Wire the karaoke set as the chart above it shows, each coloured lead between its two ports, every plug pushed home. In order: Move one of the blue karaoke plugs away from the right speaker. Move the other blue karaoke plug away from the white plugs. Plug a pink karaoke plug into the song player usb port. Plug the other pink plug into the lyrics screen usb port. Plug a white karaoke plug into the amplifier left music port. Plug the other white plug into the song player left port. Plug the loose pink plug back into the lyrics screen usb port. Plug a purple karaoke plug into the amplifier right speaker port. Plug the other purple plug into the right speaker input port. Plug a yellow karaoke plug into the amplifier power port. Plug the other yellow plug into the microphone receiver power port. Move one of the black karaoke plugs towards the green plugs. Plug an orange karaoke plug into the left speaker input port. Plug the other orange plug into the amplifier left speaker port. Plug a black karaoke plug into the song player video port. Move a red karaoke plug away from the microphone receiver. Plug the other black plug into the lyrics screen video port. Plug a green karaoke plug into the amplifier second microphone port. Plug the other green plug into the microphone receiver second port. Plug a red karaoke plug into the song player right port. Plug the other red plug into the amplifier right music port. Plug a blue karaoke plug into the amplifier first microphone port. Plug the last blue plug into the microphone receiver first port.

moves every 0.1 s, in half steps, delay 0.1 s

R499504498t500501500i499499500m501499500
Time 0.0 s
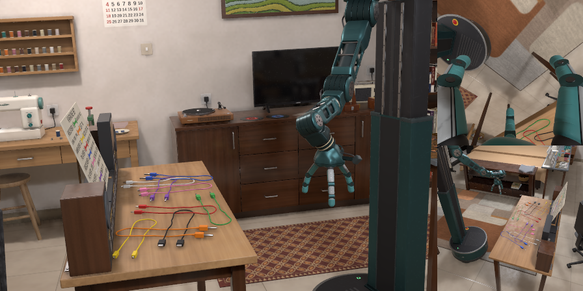C513 R581625626500600500408500461148t500416653i573542653m427542653e599550672

Rt500505500i493496501m507496501
Rt500524506i478487506m522487506
Rt500533507i478487505m522487505
Rt500533505i478487503m522487503
Rt500537498i478487500m522487500
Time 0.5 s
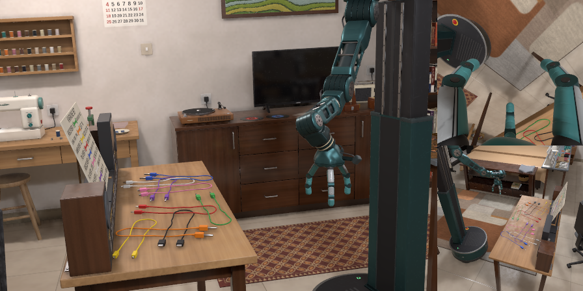C513 R581625626500600500408500461112t500437658i556532657m444532657e599550672

Rt500539491i478487498m522487498
Rt500539485i481489497m519489497
Rt500535480i486492496m514492496
Rt500531475i492495496m508495496
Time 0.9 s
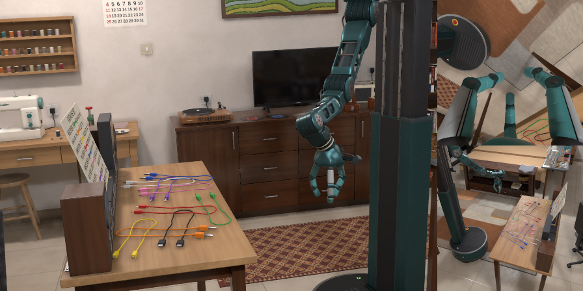C513 R581625626500600500408500461040t500485651i531518656m469518656e599550672

Rt500525477
Rt500520480i498499499m502499499
Rt500516482
Rt500509484
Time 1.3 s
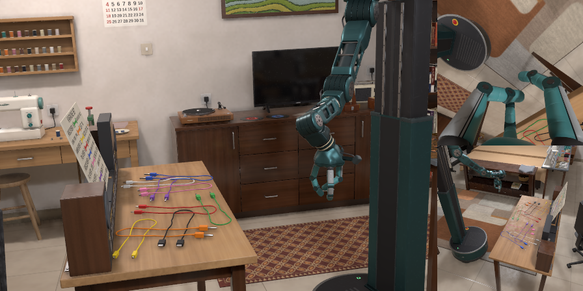C513 R581625626500600500408500461031t500521623i522513652m478513652e599550672

Rt500504489
Rt500500494
R499506496t500499495
hold
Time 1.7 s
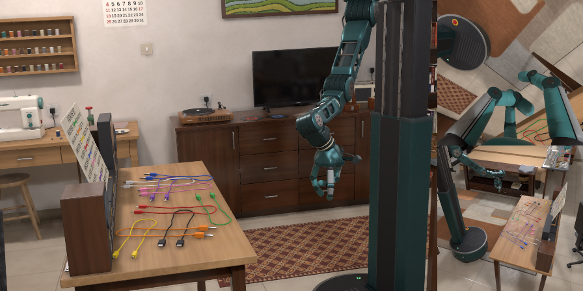C513 R581625626500600500408500461037t500529608i522513653m478513653e599550672

hold
Rt500500499
hold
R494506502
R481512514498502504500t500500501
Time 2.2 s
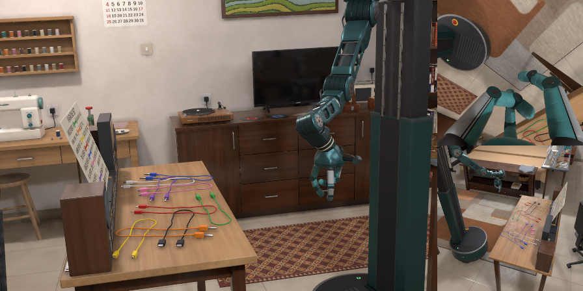C513 R581625625500600500408500461036t500529603i522513653m478513653e599549671

R461520531498502507500
R443530551495504511500t500501502
R430534566493504515500t500501502
R428538580495506516500t500501502
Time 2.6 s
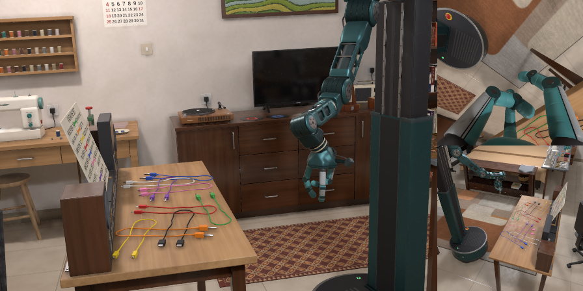C513 R574629632496600498407495462036t500529604i522513653m478513653e598553677

R429534586494506519500
R437528593493506520500
R447522601494506522500
R462514607494508522500
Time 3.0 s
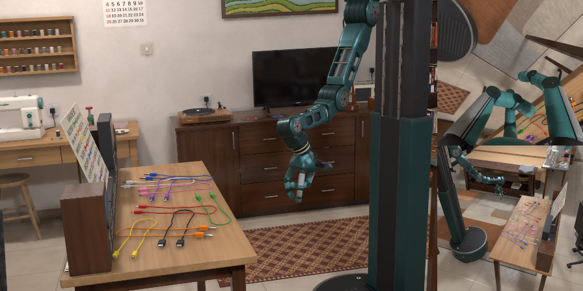C513 R559635650483598493407482467037t500530606i522513653m478513653e600562692

R477506611494508522500
R493496612494508522500
R504490614497506522500
R510488615497506522500
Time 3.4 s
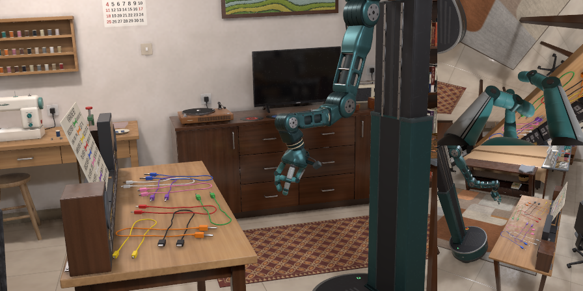C513 R553636673468594489410466473037t500530606i522513653m478513653e612570709

R508490613497508522500
R503494612497508522500
R499498610497508522500
R494504604497508522500
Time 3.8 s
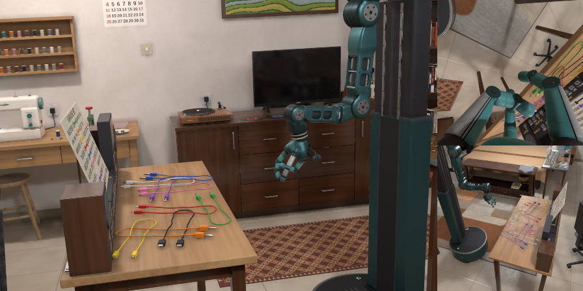C513 R555632699453587487415451479037t500530606i522513653m478513653e629574721

R489508597498506521500
R486510585500506520500
R482512570501506519500
R484512546502506516500
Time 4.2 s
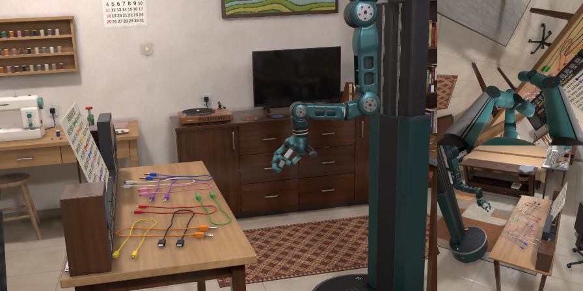C513 R553632724439578486423438486037t500530606i522513653m478513653e639573721

R487510529503504510500
R492506513
hold
R496504501
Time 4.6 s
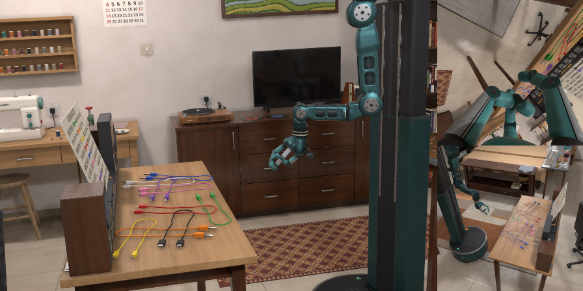C513 R551633732433573488428432487037t500530606i522513653m478513653e641573720

hold
hold
hold
R495504486
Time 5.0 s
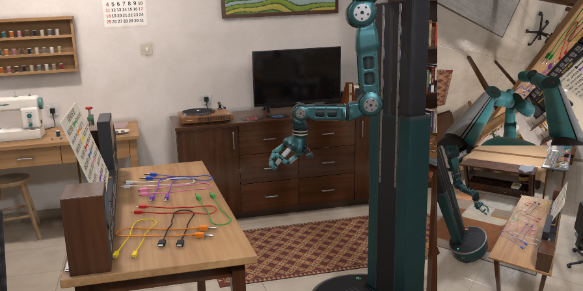C513 R551633734433573488428432488037t500530606i522513653m478513653e641573720

R493506483
hold
R494504492
hold
